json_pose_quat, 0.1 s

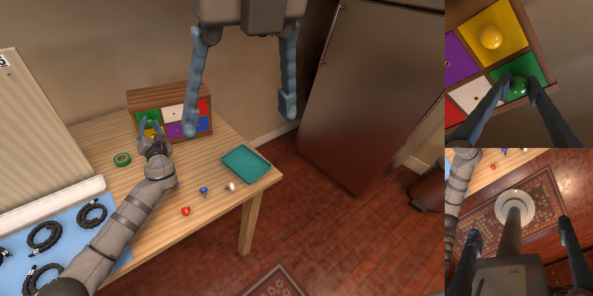R 327 -94 1255, 0 0 -100, 5 -100 0, 124. L 761 99 950, 99 13 1, -12 79 60, 24. Camera 100 -18 1430, 70 -16 -70, -22 -98 0
{"right": {"position": [0.327, -0.094, 1.255], "rotation": [0.000, -1.000, -0.024, 0.000], "gripper": 0.124}, "left": {"position": [0.761, 0.099, 0.950], "rotation": [0.659, 0.178, 0.679, 0.270], "gripper": 0.024}}

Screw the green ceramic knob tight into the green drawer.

{"left": {"position": [0.762, 0.099, 0.950], "rotation": [0.589, 0.313, 0.632, 0.394], "gripper": 0.018}}
